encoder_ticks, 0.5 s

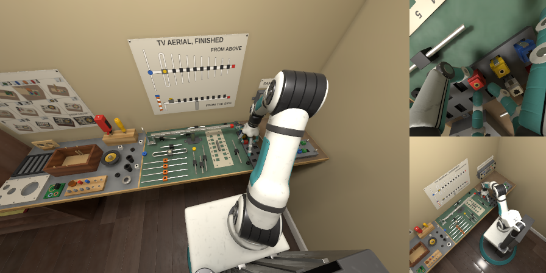R joints 27 29 110 0 41 63, 505 -227 44, 0 0 -100, -2 -100 0, 36, tips 0 -26 147, 113 -37 129, 15 21 146, -15 21 147, -113 -36 129. Torso joints 665. Base. Camera 18 168 758, 63 -15 -77, -23 -97 0
2358,2373,3301,2052,2519,2770,36,0,-26,147,113,-37,129,15,21,146,-15,21,147,-113,-36,129,665,0,0,2048

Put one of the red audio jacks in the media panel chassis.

2357,2380,3302,2053,2510,2770,10,0,-11,142,112,-37,130,8,11,143,-8,11,144,-112,-37,130,665,0,0,2048
